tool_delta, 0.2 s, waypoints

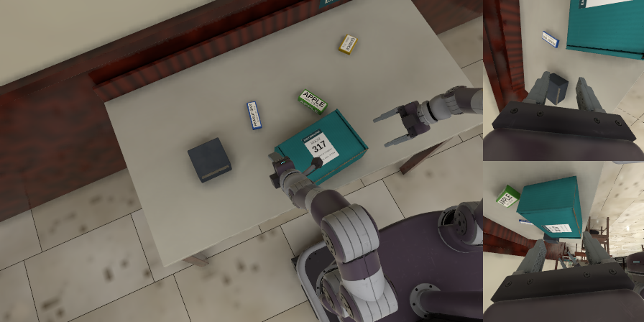R 379 1150 463, -72 69 -11, 38 25 -89, 72. L 44 1149 361, -27 76 59, 31 65 -69, 53. Base. Camera 2119, -5 95 31, 100 6 0

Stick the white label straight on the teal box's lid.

R500505523502501501500 L543508512501501500484 B500500500
